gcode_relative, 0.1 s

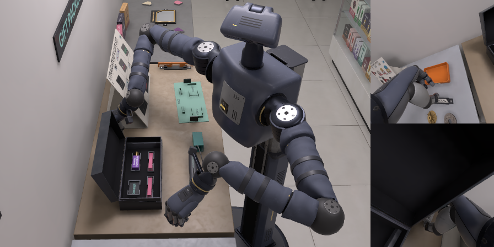R 427 -383 903, -2 -5 -100, 87 -49 1, 28, tips 15 18 124, 15 76 125, 7 45 63, -10 42 56, -22 42 51. L 480 249 1082, 0 0 -100, -100 9 0, 10, tips 15 -29 124, 15 -65 125, 6 -43 74, -10 -40 66, -21 -40 60. Base. Camera 882 933 2112, -40 -65 -64, -85 52 1

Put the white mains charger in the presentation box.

T1 G91 G1 X-7.4 Y2.6 Z1.0 A-0.9 B0.4 C0.0 S12.9
T2 G91 G1 X0.0 Y0.0 Z0.0 A0.0 B0.0 C0.0 S10.2
